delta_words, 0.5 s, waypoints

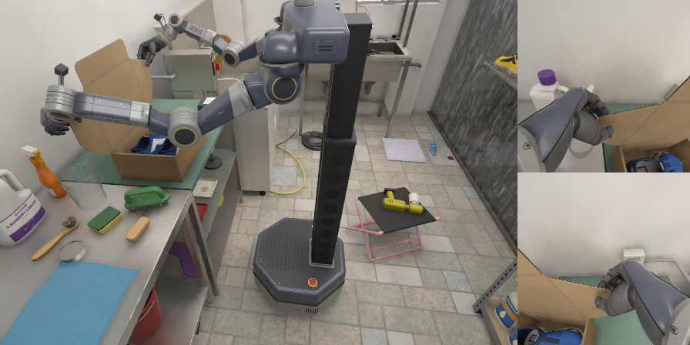R -543 426 1325, -23 69 -68, -95 0 32, 15, tips 16 32 124, 21 61 125, 4 63 125, -12 62 122, -28 64 109. L -619 426 812, -2 69 72, 100 0 2, 22, tips 15 -28 125, 21 -65 126, 4 -66 126, -12 -66 122, -28 -69 109. Base. Camera 1616, -3 64 77, 100 5 0

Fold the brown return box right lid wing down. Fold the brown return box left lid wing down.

R down 1 near 2 close 8t499503500i500494500m500496500r500495500l500495500 L down 2 away 2 tipaway 0 close 13t499495499i500506499m500505499r500507500l500508500 B500500500
